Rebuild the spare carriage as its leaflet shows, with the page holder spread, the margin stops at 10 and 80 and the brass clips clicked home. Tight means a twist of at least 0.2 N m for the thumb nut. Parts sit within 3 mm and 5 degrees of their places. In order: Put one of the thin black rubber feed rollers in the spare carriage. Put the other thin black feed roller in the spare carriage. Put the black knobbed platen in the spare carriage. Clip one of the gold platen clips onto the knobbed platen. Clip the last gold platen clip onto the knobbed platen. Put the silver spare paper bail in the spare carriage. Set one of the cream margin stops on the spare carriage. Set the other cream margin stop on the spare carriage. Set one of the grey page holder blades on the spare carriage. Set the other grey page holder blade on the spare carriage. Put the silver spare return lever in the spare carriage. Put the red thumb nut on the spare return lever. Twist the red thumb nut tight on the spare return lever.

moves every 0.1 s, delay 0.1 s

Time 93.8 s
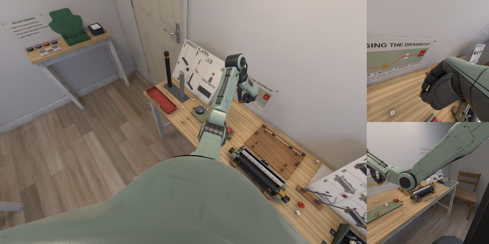C557 R589653389496600507597505478005t519545647i530568649m508570648r486551567e531632316

R510500470500482500500
R508500469500483500500
R504500466500484500500
R499500463499485500500
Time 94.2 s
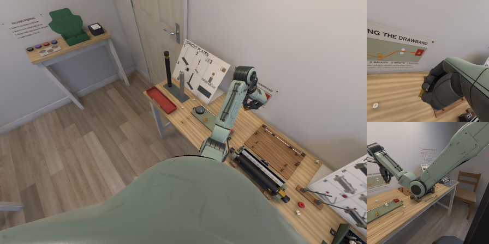C557 R592653377495600506600505501005t519545647i530568649m508570648r486551567e532640306

R493501457499486500500
R487501453500486500500
R484500451500486501500
R482500451499487501500
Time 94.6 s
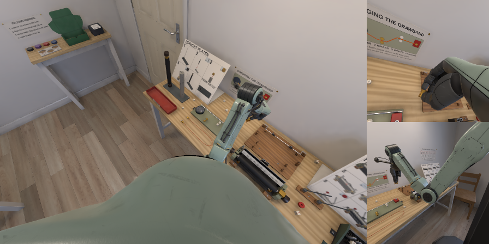C557 R588653357494600505597504524005t519545647i530568649m508570648r486551567e529651290

R481500452499487501500
R481502452499486501500
R481505452499486501500
R482510454499486501500
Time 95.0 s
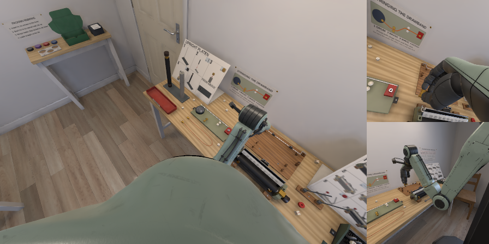C557 R579654332494600503588504547006t519545647i530568649m508570648r486551567e521660269

R485523462499487501500
R489535471499489501500
R493539484499493501500
R497535494500496501500
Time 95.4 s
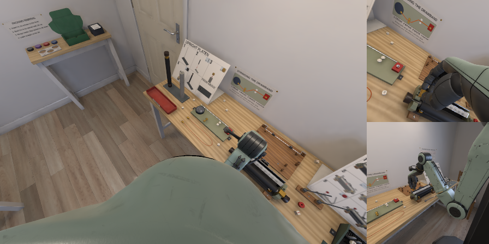C557 R574665320493600501580505560006t519545647i530568649m508570648r486551567e511664255

R499520498500498500500
R500506499
hold
hold
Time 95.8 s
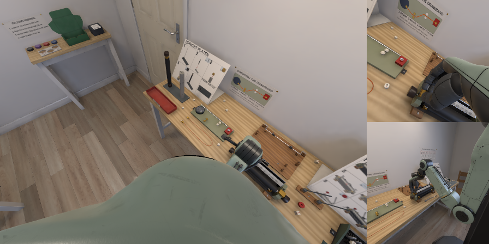C557 R573673319492600501578505562006t519545647i530568649m508570648r486551567e505664249

R500506501
R500512501499501500500
R500514500
R500514500
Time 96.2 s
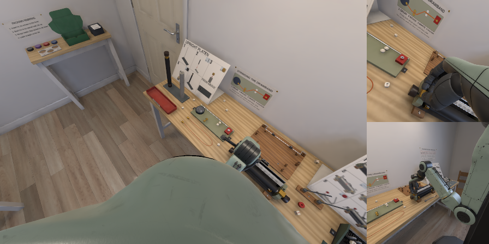C557 R573676319493600500579506562005t519545647i530569649m508570648r486551567e504664248

R500517499
R499521499
R499521499
hold
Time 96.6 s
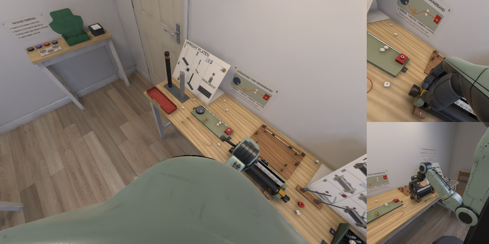C557 R574678320493600501579505561006t519546647i530570649m508571649r486551567e504664248

hold
R499513499
R500507499
R499500499
R499495499
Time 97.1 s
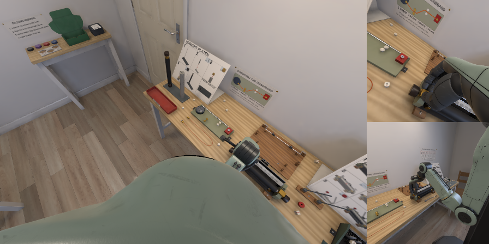C557 R574677319492600500579506561006t520546647i530570649m508571649r486551567e504664248

R499495499
hold
hold
R500493498
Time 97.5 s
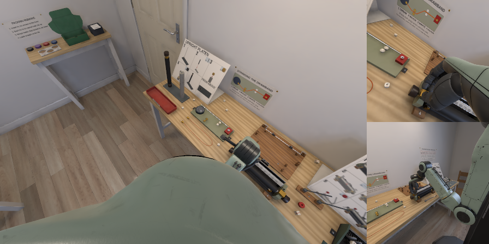C557 R573676319492600500579506561006t519546647i530570649m508572649r486551567e504664248

R500489498
R500492499
hold
hold
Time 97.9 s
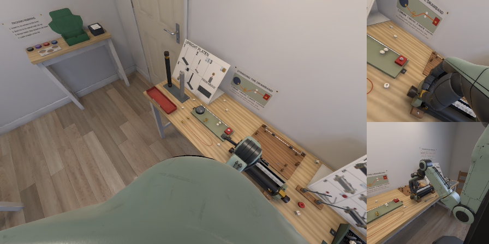C557 R573673319493600500579506562005t519545647i530568648m508571649r486551567e505664249

R499504501500501500500
R499509501500501499500
R499511500
R500510500t504525490i498490496
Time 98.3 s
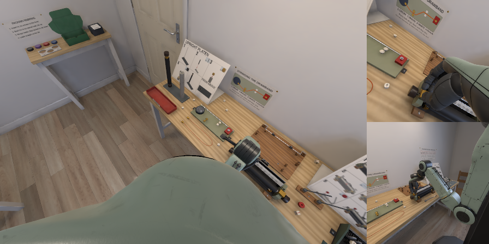C557 R573676319493600500579505561005t519545647i530568648m508571649r486551567e503664248

Rt503517494i499495498m500493496r500499503
Rt501500499i500504500m500502499r500497507
Rt501488502i501510502m500508501r500498508
Rt500486502i501511501m500508501r500499507
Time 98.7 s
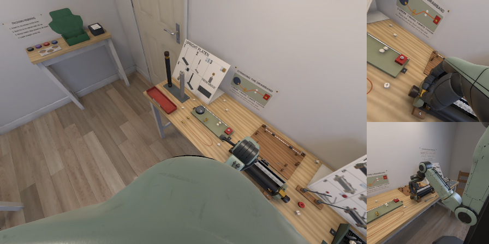C557 R573676320494600501579505561006t519546647i530570649m508572649r487550570e504664248

Rt500483503i501509501m500507501r500500506
R498505499t500482503i500503500m500503501
Rt500482503
Rt500494501
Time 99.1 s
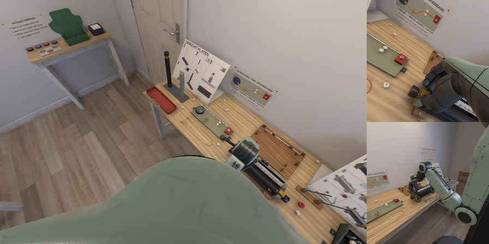C557 R573678319493600500579505561031t520530649i531581650m508580650r487549579e503664247

Rt500503500i500499500
Rt500506499
Rt500505499m501501500
hold
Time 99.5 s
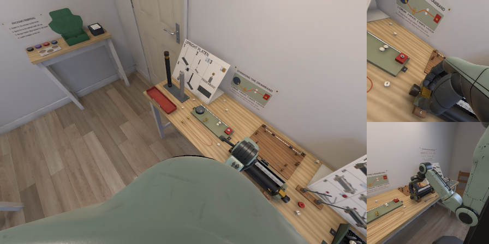C557 R573678319493600500579505561030t520531649i531580650m508580650r487549579e502664247

R500499500
R501493500
R501488501
R501491500
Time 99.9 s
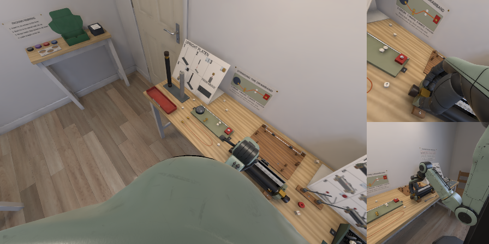C557 R573675319493600500579505561029t520532648i531580650m509581650r487549579e504664248

Rm500499500
hold
Ri500498500m499498500
Rt500504500i500495500m499495500
Ri500495500m500495500
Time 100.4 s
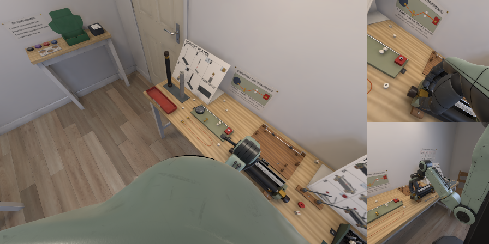C557 R573674319493600500579505561026t520533648i531578650m508578650r487549579e504664248

Ri500495500m500495500
Rt499504500i500495500m500495500
Ri500495500m500495500
Rt500504500i500495500m500495500
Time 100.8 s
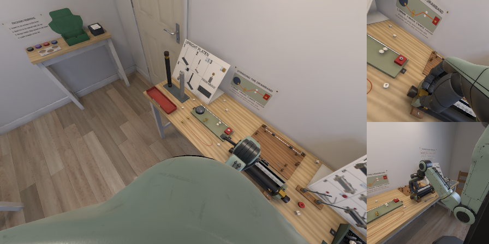C557 R573674319493600500579505561015t519538648i531571650m508572650r487549579e504664248

Rt500504500i500494500m500495500
Rt500504500i500494500m500495500
Rt500504500i500494500m500495500
Rt500504500i500495500m500495500
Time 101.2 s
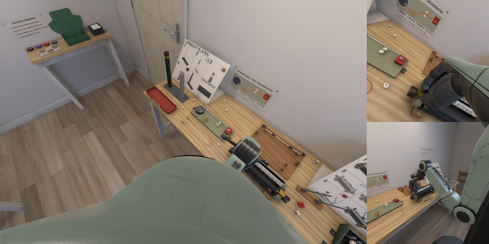C557 R573674319493600500579505561005t520542649i531565650m508566650r487549579e504664248

Rt500504500
R500501500t500504500
R500506500t500504500
R500511500t500504500
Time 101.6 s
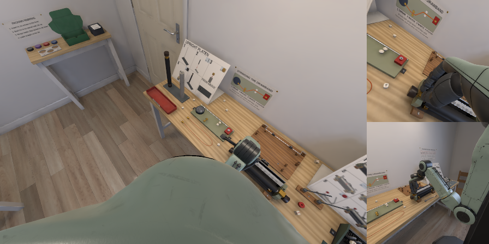C557 R574675319494600501579505561000t520547649i531561650m508562650r487549579e504664248

R499515499t500503499i499499499m500499499
R498519499t501509497i499495499m500496499r500500498
R499520499i499498499m500497499r500500497
Ri499498499r500500496
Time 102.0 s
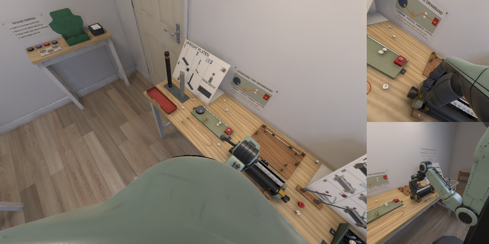C557 R575676321495600502579502561000t519546649i530559650m508559649r487549578e504664248

R498520498t501511497i499498499
Rt502512496m500497499r500501497
R499519498t502513495i499496498
R499514498
R498509498t502515495i499495498m499496498r500500499
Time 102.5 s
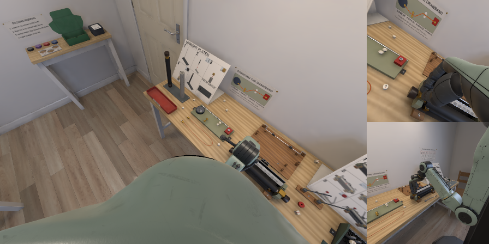C557 R575675320495600502579503561000t519548648i530559649m508559648r487550574e504664248

R498503498
R498498498t502514495r500500499
R499498499t501506497i499500499m500501499r500500501
R500498500t500493500i500506499m501512501r500499504
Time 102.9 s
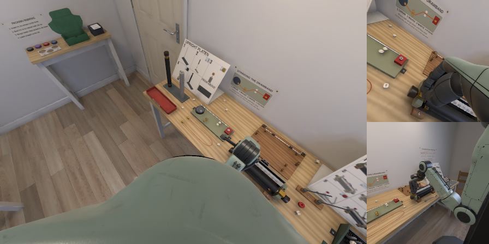C557 R573675319493600501579505561000t520550648i531560650m508559649r487550573e504664248

R500499500t500484501i502516501m500514501r500499506
Rt500483502i501516501m500512501r500499505
Rt500488501i500514501m500511501r500500503
hold
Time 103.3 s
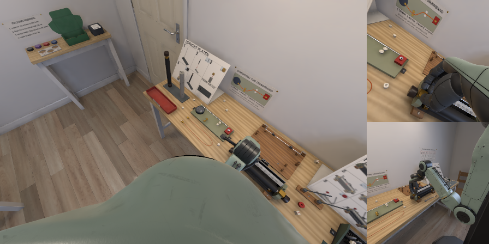C557 R573674319493600500579505561016t520537648i532573650m508572649r487548578e504664248

hold
Rm500502500
hold
R500502500
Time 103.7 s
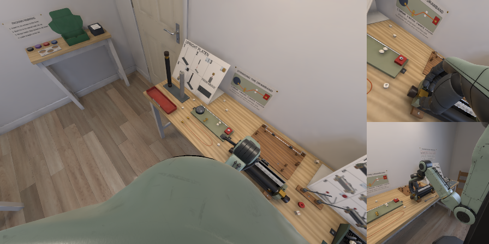C557 R573674319493600500579505561028t520533649i531579650m508579650r487549580e504664248

R500508500
R500513500
R500509500
hold
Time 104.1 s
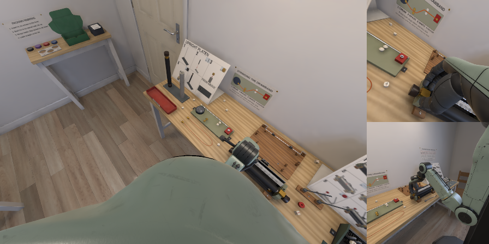C557 R574678319494600500579505561028t520532649i531579650m508579650r487549580e503664247

hold
Rt500502500i500499500m500499500
Rt500505500i500496500m500495500
hold
Rt500504500i500495500m500495500
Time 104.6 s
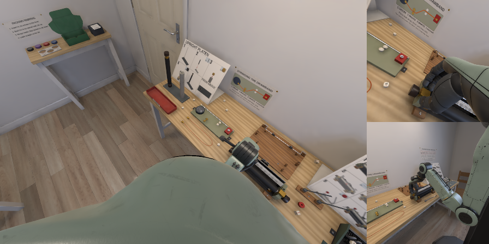C557 R574678319494600501579504561022t520535649i531577650m508576650r487549580e503664247

Rt500499500i500495500m500498500
Ri500495500m500500499
Ri500495500
Rt500507499i499497499m500496499
